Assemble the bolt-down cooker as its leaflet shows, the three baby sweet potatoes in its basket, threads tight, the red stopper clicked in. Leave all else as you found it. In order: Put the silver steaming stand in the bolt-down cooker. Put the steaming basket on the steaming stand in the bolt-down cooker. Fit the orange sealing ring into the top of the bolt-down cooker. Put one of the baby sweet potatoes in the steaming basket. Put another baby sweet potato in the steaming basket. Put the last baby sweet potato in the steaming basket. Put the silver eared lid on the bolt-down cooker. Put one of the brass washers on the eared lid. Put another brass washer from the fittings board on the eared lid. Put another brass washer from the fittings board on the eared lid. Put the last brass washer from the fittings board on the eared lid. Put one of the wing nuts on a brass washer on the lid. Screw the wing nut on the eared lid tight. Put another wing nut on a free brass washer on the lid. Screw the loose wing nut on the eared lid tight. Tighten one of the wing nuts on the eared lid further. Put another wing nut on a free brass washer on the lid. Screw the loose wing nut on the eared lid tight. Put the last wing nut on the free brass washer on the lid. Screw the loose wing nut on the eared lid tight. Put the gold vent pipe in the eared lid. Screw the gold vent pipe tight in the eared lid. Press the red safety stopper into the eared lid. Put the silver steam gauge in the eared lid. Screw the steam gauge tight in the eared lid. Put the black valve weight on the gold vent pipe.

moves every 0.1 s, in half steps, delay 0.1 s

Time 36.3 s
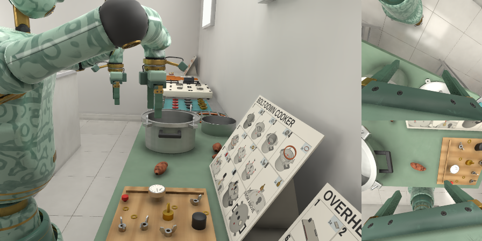C516 R479559460499600500527501404110e470498389 L430571551500600500473500596110e376533596

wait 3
Re500496500 Le498494498
R500502500e498492502 L500502500e494490497
Re498488502 Le494488497
Re498488502 Le494488497
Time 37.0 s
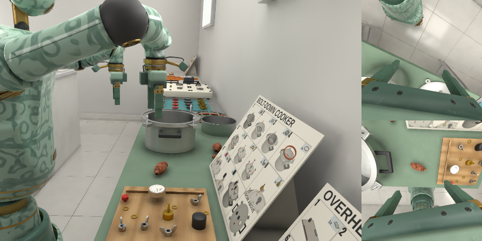C516 R480559460499600500527501404110e469497389 L431571551500600500473500596110e376532596

Re496486502 Le492486497
Re496484502 L498500500e491482495
Re496484502 Le491482495
Re496486502 Le491482495
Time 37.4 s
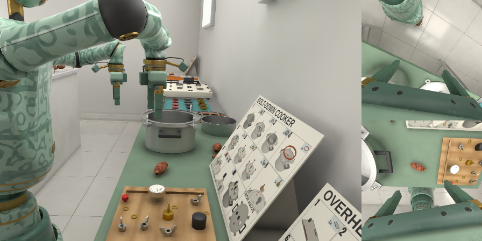C516 R479560460499600500527500404110e469493390 L431571551500600500473500596110e374528595

Re496486502 Le493482493
Re496484502 Le493480493
Re496484504 Le493480493
Re496482504 Le493480493
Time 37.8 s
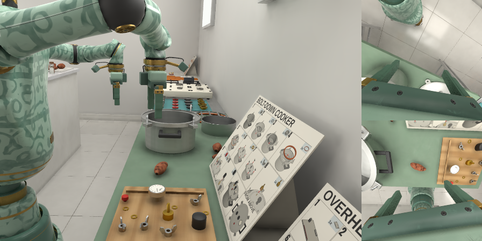C516 R479560460499600500527501404110e468490391 L430571551500600500473500596110e372524594

R500498500e494482505 Le493478493
Re496484504 Le493478493
Re496484504 Le493478493
R500498500e494482505 Le493478493
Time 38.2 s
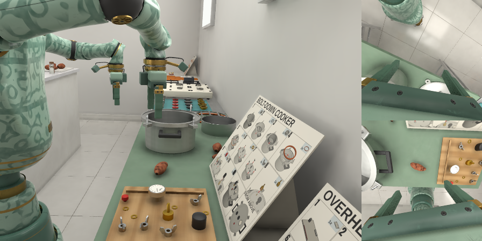C516 R479560460499600500527500404110e467486392 L430571551500600500473500596110e371520592

Re494482505 Le493478493
Re494482505 L498498500e495478492
Re496484504 Le495480492
R500498500e496484504 Le495482492
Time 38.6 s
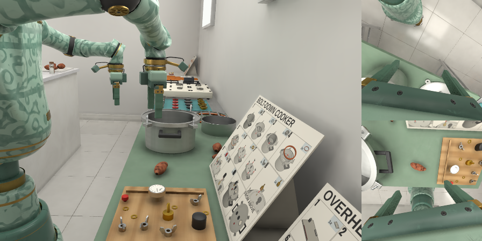C516 R479560460499600500527500404110e466482393 L430571551500600500473500596110e369515591

Re496488502 L500498500e497484492
Le499490494
hold
L500496500
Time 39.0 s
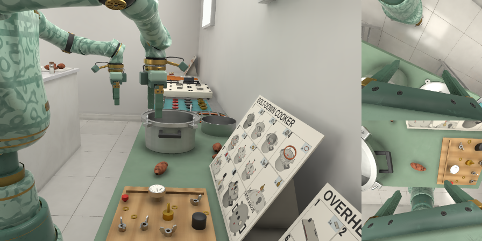C516 R479560460499600500527501404110e465480394 L430571551500600500473500596110e369512589

R500496500
L498496500502500500500
L498498500
hold
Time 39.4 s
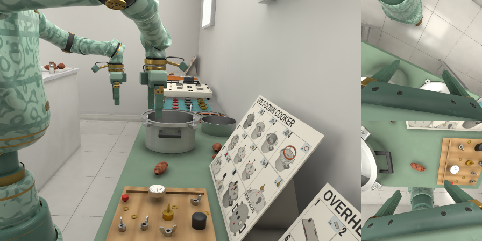C516 R479560460499600500527500404110e465480394 L430571551500600500473500596110e369511589

hold
R498498500
R494500501502502502500
R489500505505506506500e500502498
R479502510509512509500e500500496
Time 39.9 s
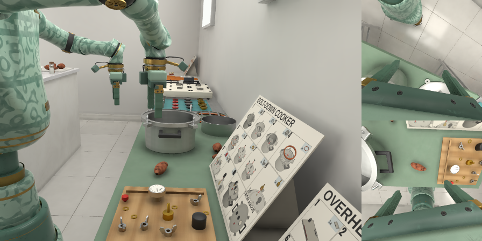C516 R479560461499600501526501403110e465480394 L430571551500600500473500596110e369512589

R472502517511520513500e499502492
R464502522514526519500e499506488
R457500527519530524500e501510488
R451496532519536530500e500514484
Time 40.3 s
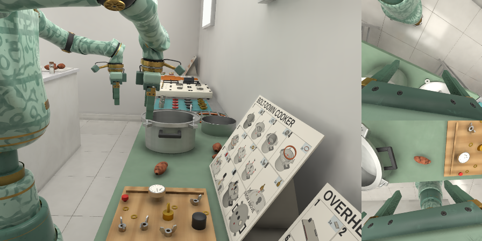C516 R473560464489599510511511401110e465480393 L430571551500600500473500596110e369511589

R448490538520544536500e500516484
R446482542521552540500e498512480
R445476544521558548500e497516476
R449466548520564554500e497518476
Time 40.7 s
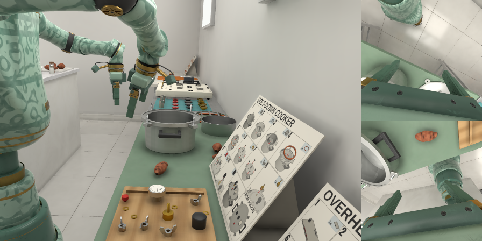C516 R464559471474592528480523405110e465483389 L430571551500600500473500596110e369511589

R455458551517570563500e497522476
R470448552516574569500e495524470
R484442552515580577500e495522470
R505436548513584583500e492522469
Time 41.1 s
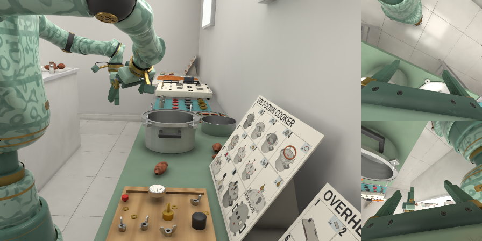C516 R454551482460572557428514431110e464487384 L430571551500600500473500596110e369511589

R533432543512586587500e490528465
R564426537514588589500e490522467
R597426523518592591500e488524463
R623432502520594590500e485526459
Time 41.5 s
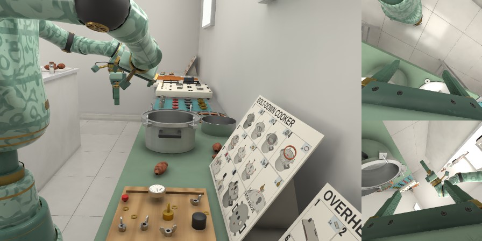C516 R460535493475538589411454494110e463491377 L430571551500600500473500596110e369511589

R640444478523598594500
R644464452525596596500
R639488426525594596500e482522462
R625512408523592596500e480524462
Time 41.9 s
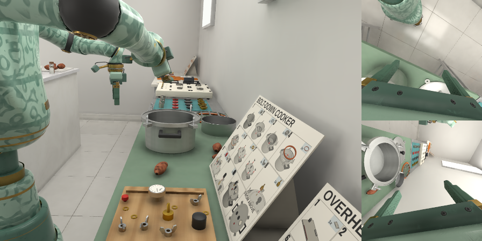C516 R489523489523522595474407527110e460494369 L430571551500600500473500596110e369511589

R605534392521590594500
R577548381520588590500
R551558376518586587500
R525564377515582583500e478514466
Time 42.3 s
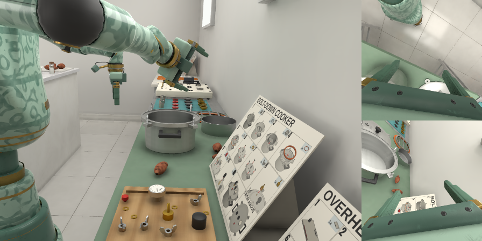C516 R512530466560539569554416500110e455498361 L430571551500600500473500596110e369511589

R501566379513578579500e479516470
R479564384508574574500e481508474
R462554394503568566500e481504474
R451544403501562560500e481502476
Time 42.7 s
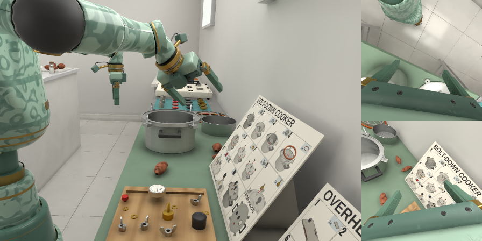C516 R514542443561567542578456457110e450500354 L430571551500600500473500596110e369511589

R442536412498556557500e481502478
R437528420496552551500e484500480
R438518428493544545500e486500483
R443510438492538541500e486500483
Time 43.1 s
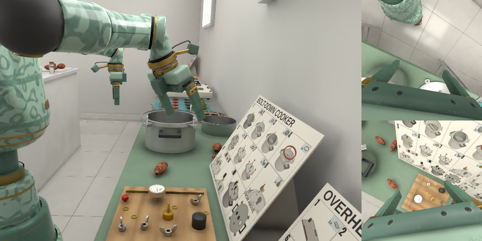C516 R500552420536592517559491420110e446501348 L430571551500600500473500596110e369511589

R446504448492532535500e489498487
R451500453491526529500e489498487
R455496461493522525500e489500489
R462496468494518521500e491500491
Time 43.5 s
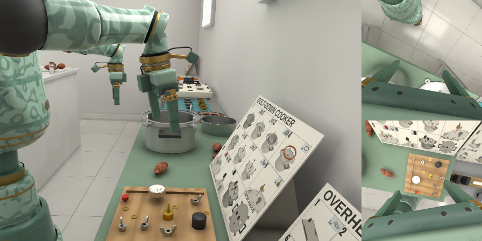C516 R488553408514599506538500408110e442500345 L430571551500600500473500596110e369511589

R471496475494514517500e495498494
R480496482495510513500e498500498
R487494487497506508500
R491498493
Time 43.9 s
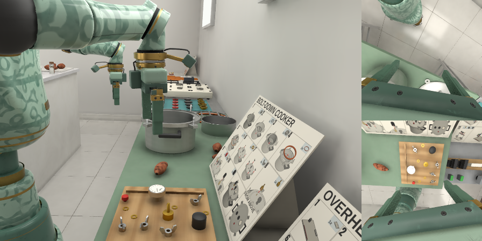C516 R482552403502600501528500404110e440500343 L430571551500600500473500596110e369511589

R496500496498502502500
hold
hold
L507478511
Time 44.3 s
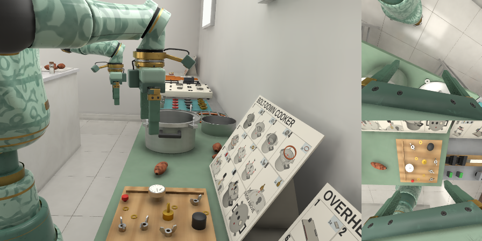C516 R481552402500600500526500403110e440500343 L430571551500600500473500596110e369511589

L517454522
L524436532498500500500
L526428537
L522438532
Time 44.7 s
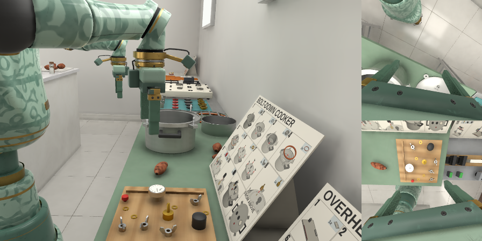C516 R481552402500600500526500403110e440500343 L434562556500600500473500596110e370507590

L515456523
L507474511
hold
L500500500
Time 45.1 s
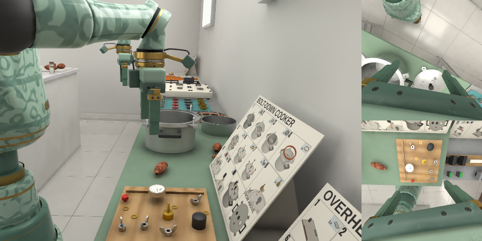C516 R481552402500600500526500403110e440500343 L437552561500600500473500596110e371503591

hold
hold
B502504497
B504511492
B507519487
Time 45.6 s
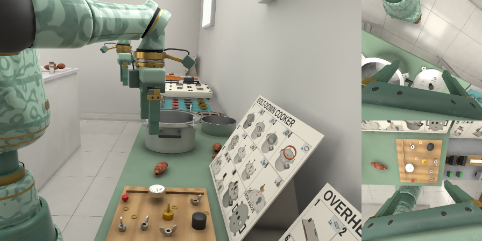C516 R481552402500600500526500403110e440500343 L438552561500600500474500597110e372503591

B510527482
B513535477
B517542471
B519547467
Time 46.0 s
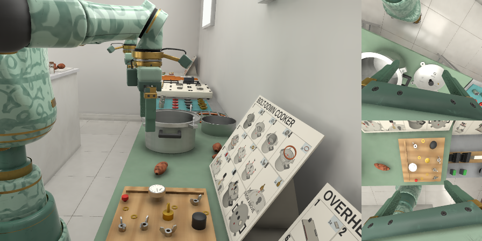C516 R479552407500600500520500402110e435500351 L445552569500600500479500598110e381503603

B521551465
B523556461
B524559459
B525562458
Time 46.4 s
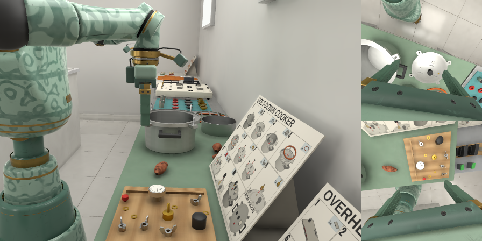C516 R476552419500600500509500400110e427500368 L460552583500600500490500599110e400503624

B526563457
B527564455
B526562457
B525561459
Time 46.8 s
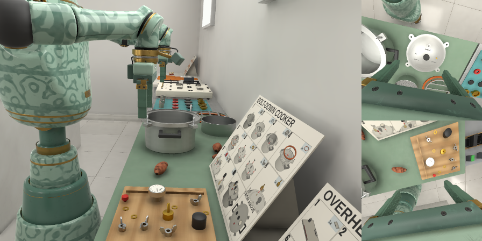C516 R475552434500600500496500400110e419500390 L481552599500600500503500600110e427503647

B524559460
B522554462
B520550465
B517544470
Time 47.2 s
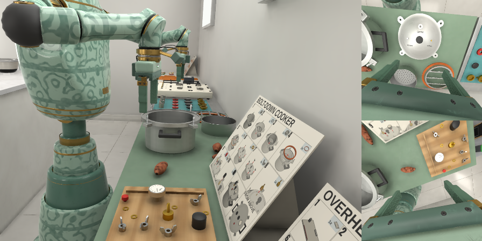C516 R476552448500600500484500401110e415500411 L502552611500600500516500599110e454503665

B515537475
B512531479
B509524484
B506516489
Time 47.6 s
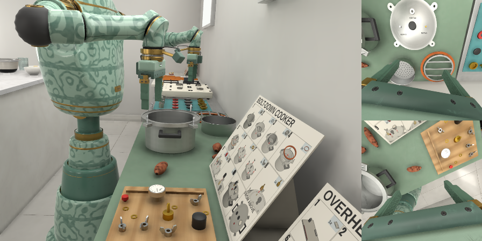C516 R477552457500600500476500403110e413500424 L517552617500600500524500597110e473503675

B503508495
hold
hold
hold
